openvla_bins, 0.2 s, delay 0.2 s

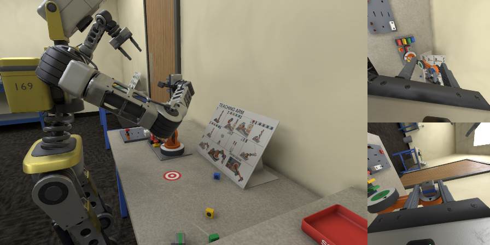R -75 -189 1054, -40 -27 88, -1 -96 -29, 45. L -258 -359 1106, 60 65 47, 79 -58 -19, 60. Base. Camera 1242, -1 -96 -29

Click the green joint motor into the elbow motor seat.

124 130 125 125 127 130 151 128 128 128 128 128 128 139 128 128 128
